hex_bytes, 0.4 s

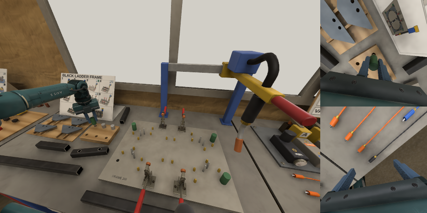R 518 391 -23, 0 100 1, 76 0 -65, 110. L -392 403 480, 0 100 0, 83 0 56, 23. Base. Camera 464, 0 54 84, 100 0 0

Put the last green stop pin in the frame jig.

8008008008008008000003AD8C37758087EC8BFE13800800800
